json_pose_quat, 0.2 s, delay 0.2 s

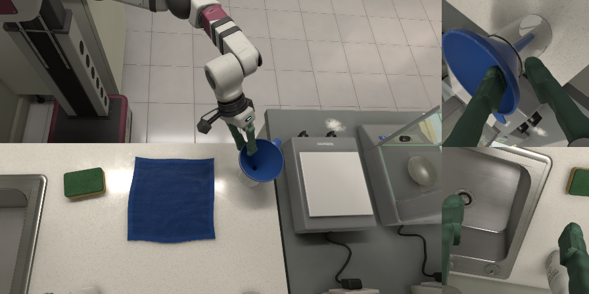R 525 52 255, 0 0 -100, 0 100 0, 100. L 441 655 128, 46 38 -80, -63 -50 -60, 22. Camera 717 487 796, -38 14 -92, 5 99 13
{"right": {"position": [0.525, 0.052, 0.255], "rotation": [0.000, 0.000, -1.000, 0.000], "gripper": 0.100}, "left": {"position": [0.441, 0.655, 0.128], "rotation": [0.284, -0.856, 0.411, -0.134], "gripper": 0.022}}

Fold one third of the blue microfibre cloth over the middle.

{"right": {"position": [0.524, 0.052, 0.255]}, "left": {"position": [0.429, 0.640, 0.155], "rotation": [0.264, -0.873, 0.380, -0.155], "gripper": 0.028}}
